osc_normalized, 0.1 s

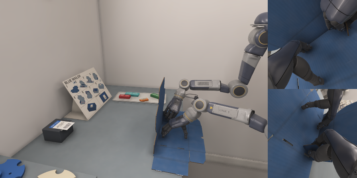R 516 -101 830, 36 -2 -93, 9 100 1, 0, tips 14 41 124, 18 54 126, 4 52 124, -12 48 121, -27 48 109. L 484 37 815, 3 -1 -100, -100 1 -3, 96, tips 17 12 122, 21 -106 124, 4 -107 125, -13 -107 122, -28 -104 102. Base. Camera 482 865 1388, 25 -90 -35, -97 -26 -3

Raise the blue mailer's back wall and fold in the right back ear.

[-0.003, 0.010, -0.030, 0.012, 0.103, -0.025, 1.00, -0.003, -0.012, 0.006, 0.001, 0.007, 0.008, 0.000, 0.000, 0.000, -0.006, 0.007, 0.000, 0.000, 0.000, 0.000, 0.000, 0.000, 0.000, 0.000, 0.000, 0.000, -0.85, 0.000, 0.000, 0.000, 0.000, 0.000, 0.000, 0.000, 0.000, 0.000, 0.000, 0.000, 0.000, 0.000, 0.000, 0.000, 0.000, 0.000, 0.000]
